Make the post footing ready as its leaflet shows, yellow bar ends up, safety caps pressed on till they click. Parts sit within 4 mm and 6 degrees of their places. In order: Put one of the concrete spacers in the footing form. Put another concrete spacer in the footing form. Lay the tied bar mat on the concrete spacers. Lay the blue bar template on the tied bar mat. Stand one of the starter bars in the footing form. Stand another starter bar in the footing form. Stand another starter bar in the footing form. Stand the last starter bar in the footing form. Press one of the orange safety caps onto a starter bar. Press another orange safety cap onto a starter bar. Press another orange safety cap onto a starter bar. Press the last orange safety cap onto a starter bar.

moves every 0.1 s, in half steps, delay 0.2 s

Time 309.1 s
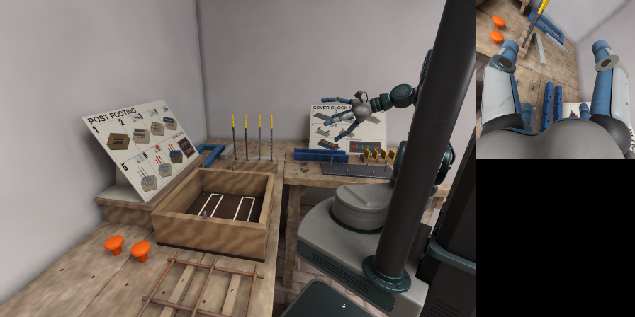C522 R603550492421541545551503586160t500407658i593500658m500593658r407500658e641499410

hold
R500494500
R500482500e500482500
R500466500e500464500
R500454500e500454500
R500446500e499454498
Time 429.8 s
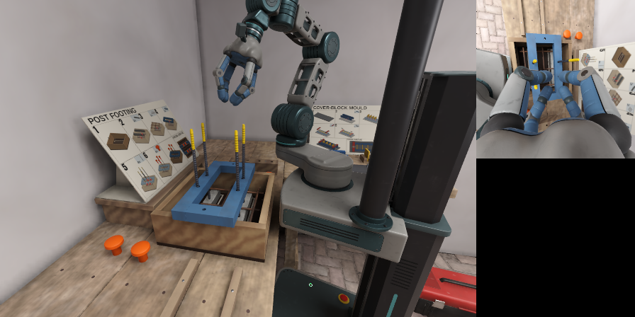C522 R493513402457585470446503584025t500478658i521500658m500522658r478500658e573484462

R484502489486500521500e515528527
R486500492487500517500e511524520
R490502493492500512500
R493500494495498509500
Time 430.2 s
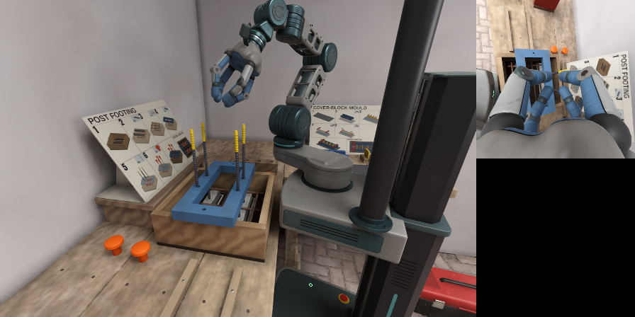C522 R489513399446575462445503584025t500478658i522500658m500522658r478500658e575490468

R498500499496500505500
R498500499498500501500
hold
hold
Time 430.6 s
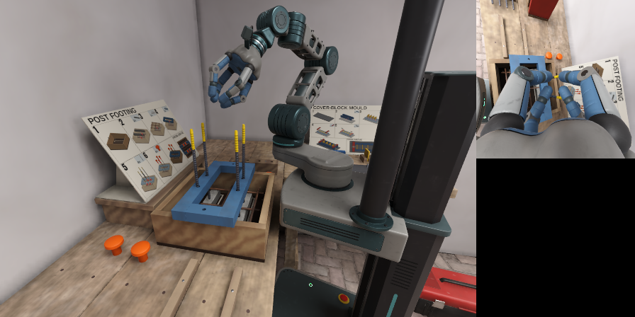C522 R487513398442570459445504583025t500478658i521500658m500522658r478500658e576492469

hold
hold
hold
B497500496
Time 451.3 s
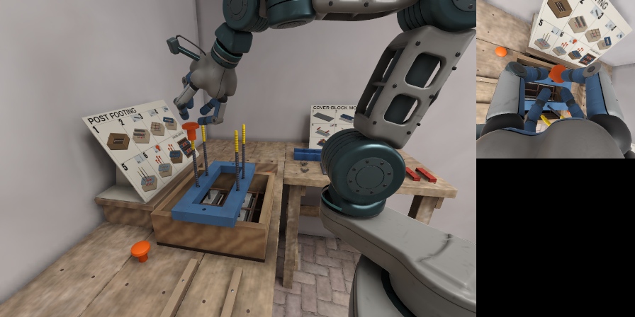C522 R471520379448574544564499577052t500464658i535500657m500535657r465500657e573476340

R447552418502508501500
R448562429502508501500
R447572437499508502500
R448580448499508502500
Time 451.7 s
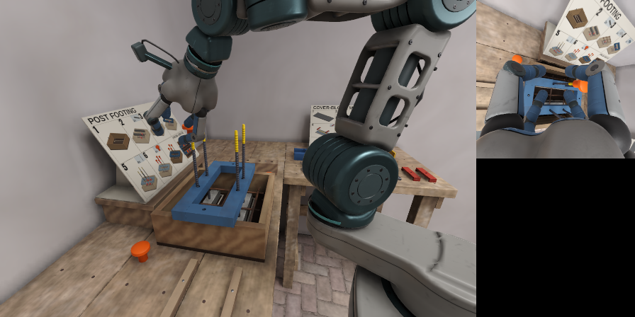C522 R462528364450573547567499574056t500462658i537500657m500537657r463500657e560475337

R452586457501508502500
R456592465501508502500
R458596471499508502500
R459600482499508502500
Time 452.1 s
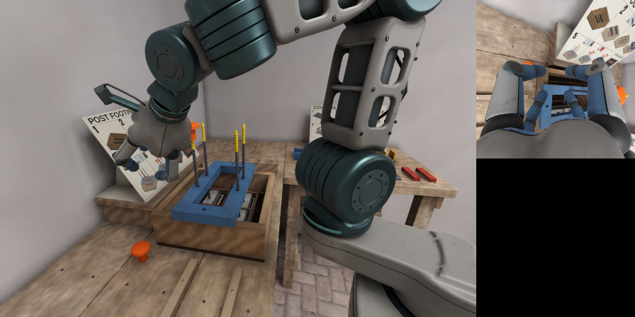C522 R450547353452572551572499569056t500462658i537500657m500537657r463500657e542473329

R463602490499506502500
R468602497499504502500
R472602504499504502500
R476594510
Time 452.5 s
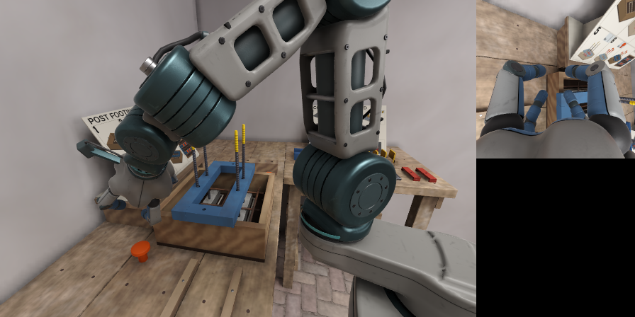C522 R443566350454571553576499565056t500462658i537500657m500537657r463500657e523476320

R480582511
R484566514
R487552515
R493534510
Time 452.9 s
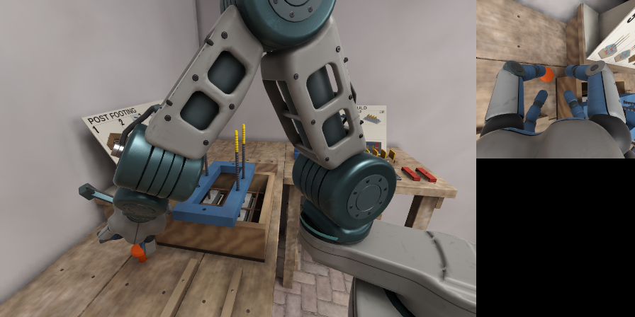C522 R438584352455571554577500564056t500462658i537500657m500537657r463500657e507483316

hold
hold
hold
hold
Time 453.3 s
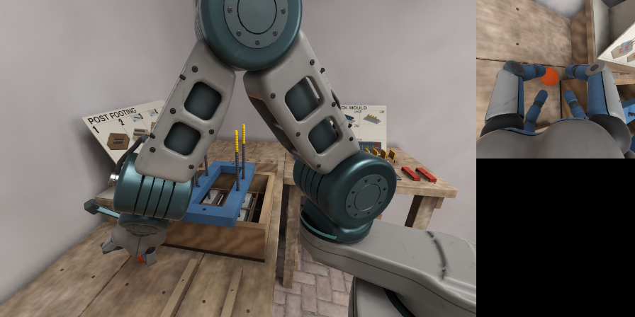C522 R437590353455571554577500564056t500462658i537500657m500537657r463500657e504486316

R496524505
R493546510
R487558515
R482554518e460544507
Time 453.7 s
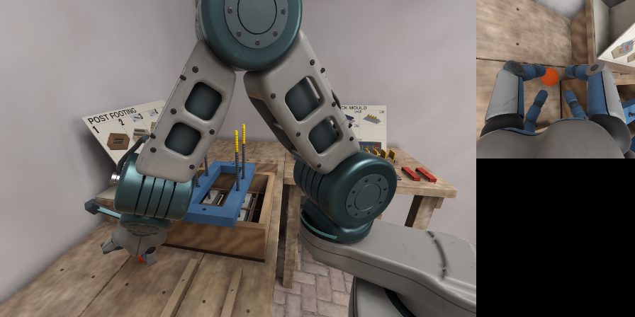C522 R437593354455571554576500564056t500462658i537500657m500537657r463500657e500489316

R484544518e468536510
R487532517e478528510
R491516508e490518507
hold
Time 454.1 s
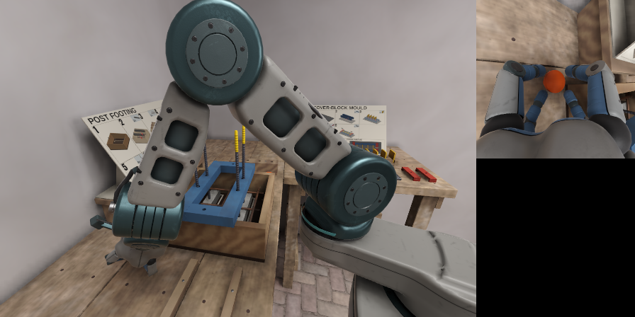C522 R433603358455571554577500564056t500462658i537500657m500537657r463500657e493496318

hold
hold
hold
Rt500506500i490500500m500490500r505500500
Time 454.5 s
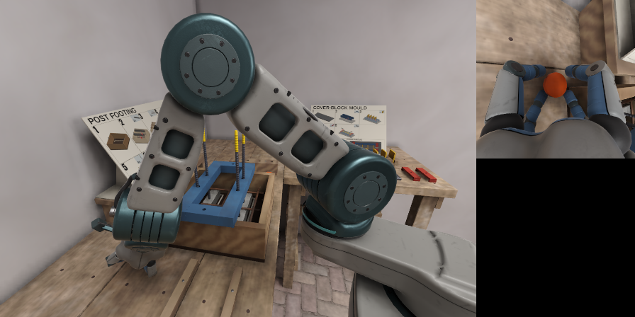C522 R433605358455571554576500564056t500462658i537500657m500537657r463500657e493497318

hold
Rt500506500i495500500m500495500r505500500
Ri496500500m500499500r505500500
Rt500501499r505500500
Rt500507497i491500497m500490496r508500497
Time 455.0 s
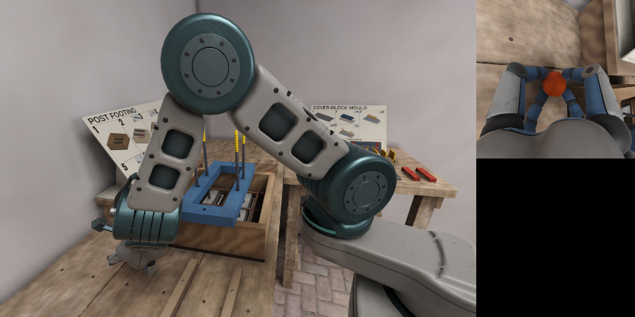C522 R433605358455571554576500564044t500468658i529500658m500531658r469500657e493497318

Rt500520491i474500486m500471486r526500487
Rt500530485i461500474m500456473r539500475
Rt500531484i463500474m500454470r538500475
Rt500530484
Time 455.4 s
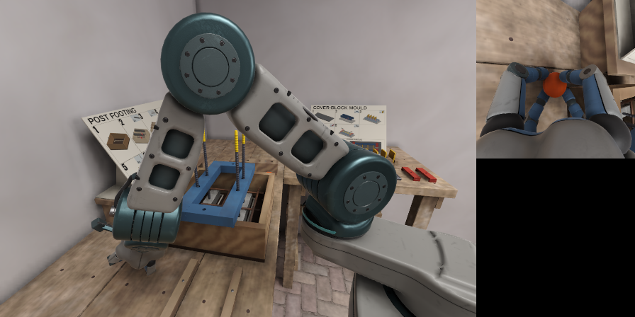C522 R433605358455571554576500564040t500471656i521500655m500530657r475500655e493497318

Rt500529484i466500476m500455470r535500477
Ri466500477m500457472r534500478
Rt500528485i467500478
Ri467500477m500456471
hold
R499496502
R500478500t500529485i466501477m500455470
R499454498
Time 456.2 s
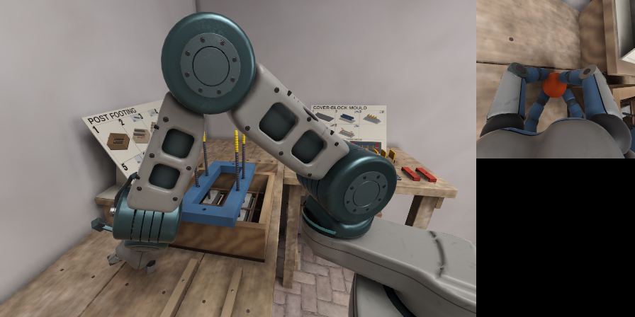C522 R433604358455571554576500564039t500471656i521500655m500530657r476500655e493497318

R494428486500502500500
R490412476
R489400474500504500500
R492394477500504500500t500528485i467501478r534501479
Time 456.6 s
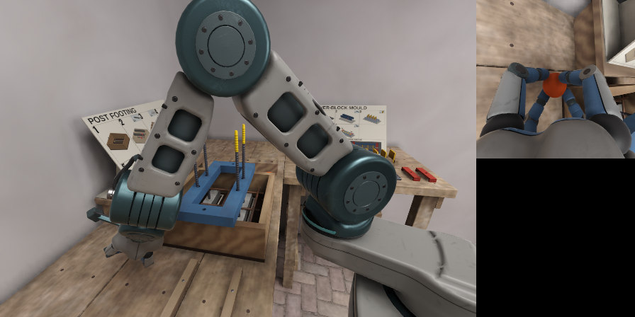C522 R432591356455571554577500564039t500471656i521500655m500530657r476500655e501488318

R498390485500506500500
R505390491499506498500
R510390501499506498500
R516392511i467501478r534501479
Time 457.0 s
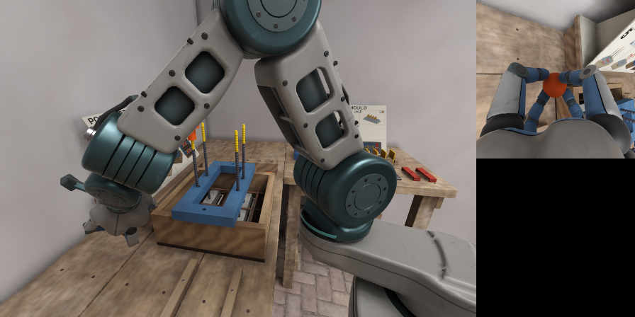C522 R431568352457572555579500561039t500471656i521500655m500530657r476500655e513480319

R524394519500506500500i467501478r534501479
R530396527500508500500i467501478m501455469r534501479
R536402535499508498500i467501478m501455469r534501479
R540406543499506498500i467501478m501455469r534502479
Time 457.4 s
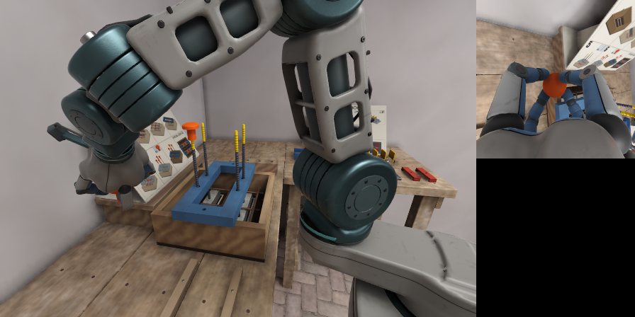C522 R436546356459572556581500558039t500471656i521500655m500530657r476500655e525475322

R543412552500506500500i467501478m501455469r534502479
R548416557500506500500i467502478m501455469r534502479
R551424560501506498500i467502478m501455469r533502479
R554430565499508498500i467502478m501455469r533502479
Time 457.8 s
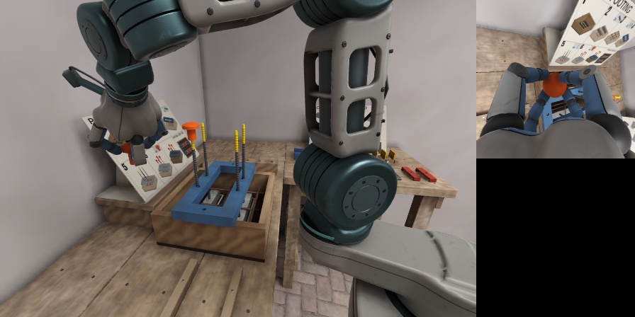C522 R445527366462573556583501555039t500471656i521500655m500529657r476500655e536473326

R557438570i467502478m501455469r533502479
R560444573500506500500i467502478m501455469r533502479e535500524
R565452579500506500500i467502478m501455468r533502479
R564462581498506499500i467502478m501455468r533502479
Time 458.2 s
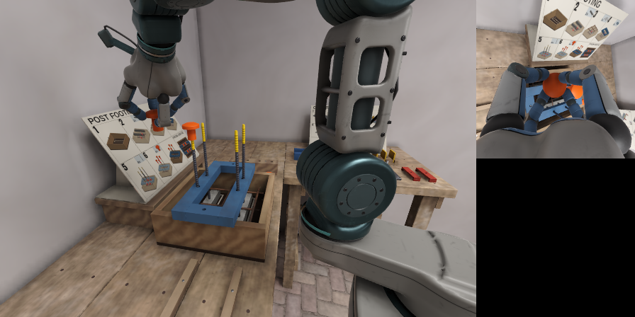C522 R456515378465574557585500552039t500471656i521500655m500529657r476500655e543473330

R566472583i467502478m501455468r533502479
R568484584501504498500t500529485i467502478m501454468r533502479
R568506584i467502478m501454468r533502479
R560524575i467502478m501454468r533502479
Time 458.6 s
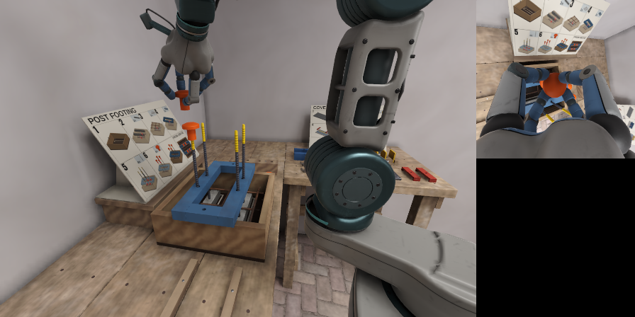C522 R470508395467575558587500549039t500471656i521500655m500529657r476500655e552473334

R546540557i467502479m501455469r533502480
R531550538i467502479m501455469r533502480
R515550519t500528485i468502479m501455469r533503480
R506542508i468502479m501455469r533503480
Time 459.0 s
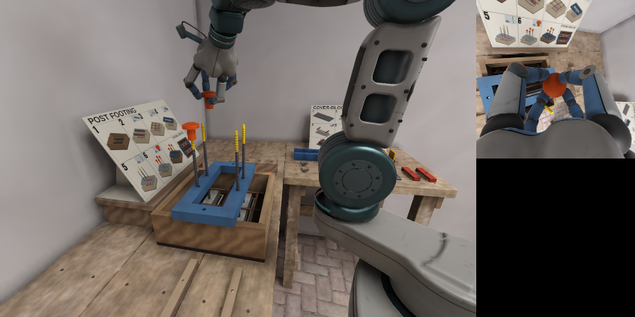C522 R482515410468575558588500548039t500471656i521500655m500529657r476500655e561473338

R502524501i468503479m501455468r532503480
Ri468503479m501454468r533503480
Ri468503479m501454468r533503480
Ri467503479m501454467r533503480
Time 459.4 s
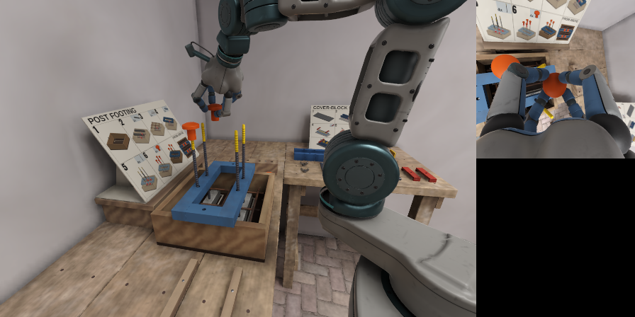C522 R482521411468575558587500548039t500471656i521500655m500529657r476500655e563474338

Ri467503479m501454468r533503480
R488500505i467503479m501455468r533503480
R469502512i468503479m501455468r533503480
R453504520501500498500i468503479m501454467r532503480
R448506522503500497500i468503479m501454467r532503480
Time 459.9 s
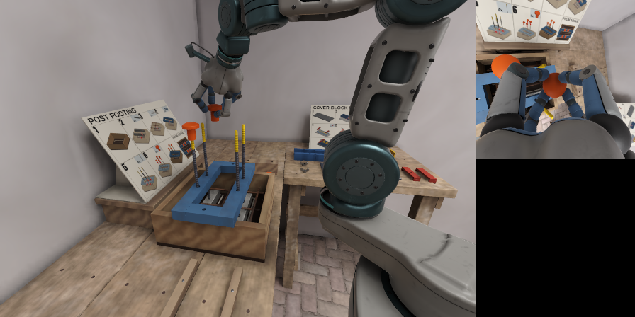C522 R481521411468575558587500548039t500471656i521500655m500529657r476500655e560473339

R458514517i468503479m501454467r532503480
R477526506i467503478m501454467r532503480
R495526503i467503479m501454467r532503481
Ri467503479m501454467r532503481
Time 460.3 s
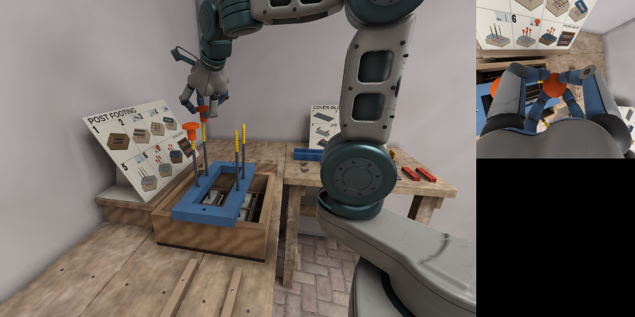C522 R471523415469575559588498548039t500471656i521500655m500529657r476500655e551473341

Ri467503479m501454467r532503481
Ri468503479m501454467r532503481
Ri468503479m501454467r532503481
R500502500i468503479m501454467r532503481
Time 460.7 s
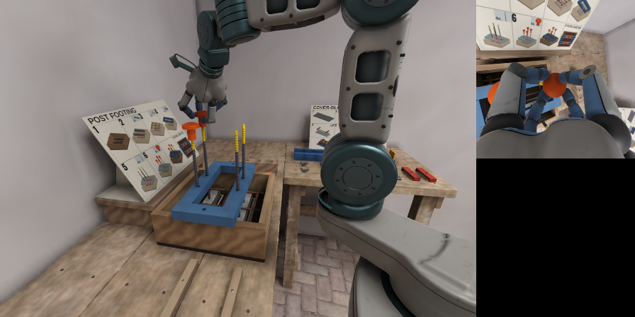C522 R471526415469574559587498548039t500471656i521500655m500529657r476500655e551473342

R501510498i468503479m501454467r532503481
R501518498i468503479m501454467r532503481
R500522500i468503479m501454466r532503481
R500522500i468503479m501454466r532503481
R500520500i468503479m501454467r532503481
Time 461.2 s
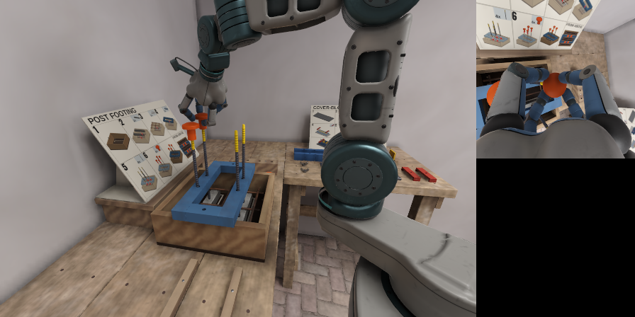C522 R471530415469574559588498548039t500471656i521500655m500529657r476500655e551473342

R501520498i468503479m501454467r532503481
R501526498i467503478m501454466r532504481
R500526500i467503478m501454466r532504481
R499528502t500529484i464500474m500456471r536500475
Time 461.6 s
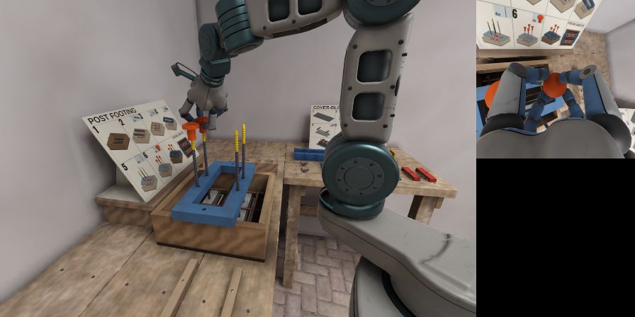C522 R472531415468574560588499548039t500471656i521500655m500529657r476500655e552473342

hold
hold
R496512505t500516493i480500489m500475488r520500490e499502510
R496502505t500499500i501500500m500499500r500500501
R498500508t500498500i502500500m500502500r498500500
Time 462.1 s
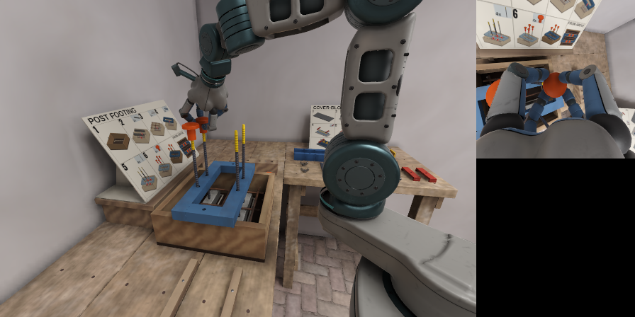C522 R472531414469574559587498549040t500471656i521500655m500530657r476500654e552473342

R499500502t500496500i504500500m500504500r496500500
Rt500490500i514500501m500509499r489500500
Rt500489501i516500502m500510500r486500502
Rt500494501m500507500
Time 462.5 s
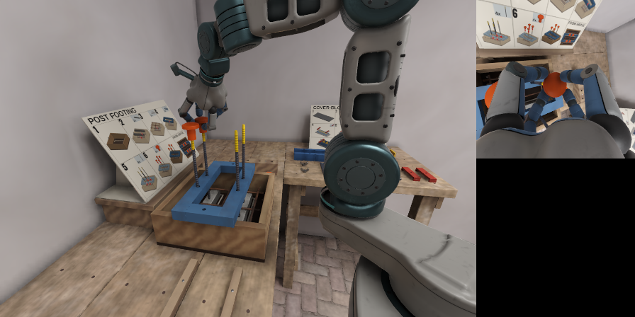C522 R471531415469575559587498548050t500465657i527500655m500535657r471500655e552473343

Rm500503500
hold
Ri502500500
hold
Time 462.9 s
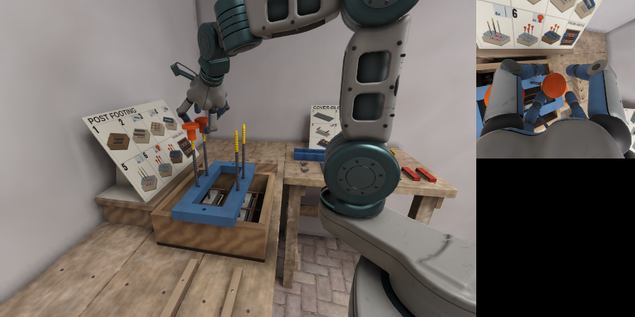C522 R471531415469574559587498548063t500459658i540500657m500541657r460500657e552473343

hold
R508482486t500503499i496500499m500496499r504500499
R516464473t500514496i480500494m500480494r519500494
R523450463t500505499i493500499m500493499r506500499
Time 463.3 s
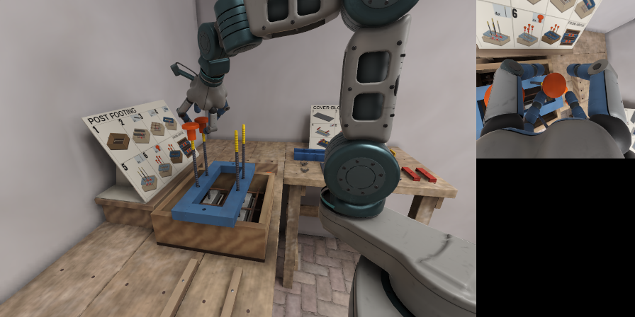C522 R472530414469575559587498548062t500460657i540500657m500541657r460500657e553473342

R532448468t500514495i479500492m500478492r521500492
R557452491t500494502i508500503m500508503r492500503
R580460519501500498500r491500504
R595482546
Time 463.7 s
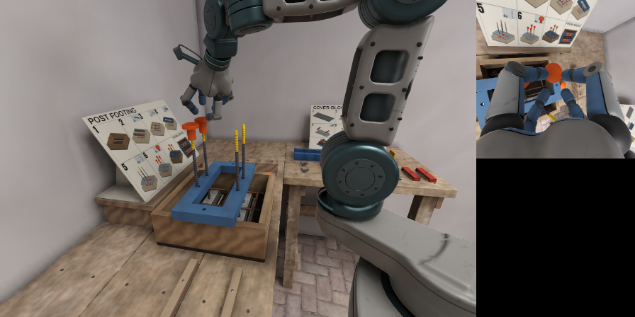C522 R479519409469574559587498549033t500471654i524500652m500524653r476500652e561473338

R594506558
R590526563500500500500i503500501
R584538564499498502500
R577550564
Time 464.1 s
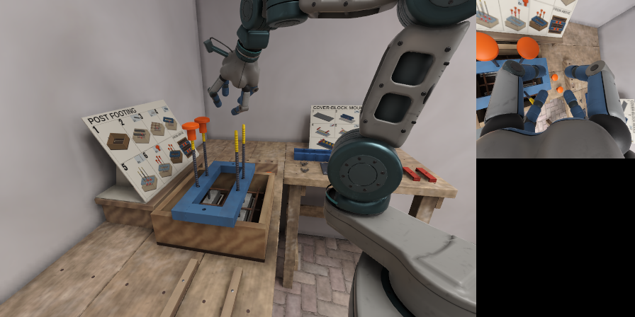C522 R501520421469574560587497549055t500462657i537500657m500537657r463500658e573475337

R572562562501498502500
R564570560
R561576557501498502500
R555582555501498504500
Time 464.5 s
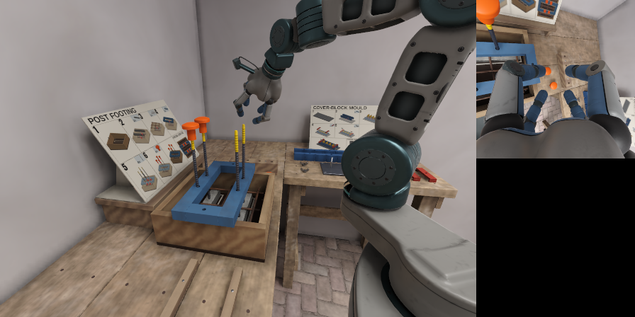C522 R514532433468573560587498550056t500462657i537500657m500537657r463500658e580474339

R552586552e503494547
R546590551501498502500
R543594548
R537600544503498503500
